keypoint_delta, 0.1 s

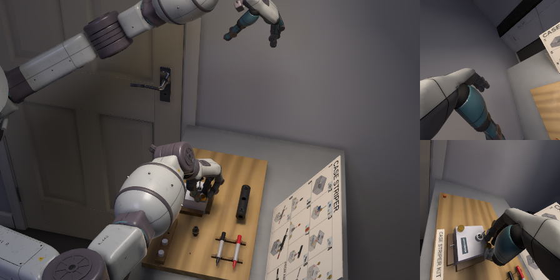R 46 1058 1054, 3 100 2, 78 -4 63, 17, tips 21 39 153, 34 76 155, 9 77 154. L 166 680 1332, -21 93 30, -97 -16 -21, 119, tips 21 14 152, 30 -130 154, 6 -130 154. Base. Camera 1157, 4 63 78, 100 -6 0

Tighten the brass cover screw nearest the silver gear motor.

R500502500507500506493500494t500505500i499495500m500495500 L500500500t500500500 B500500500
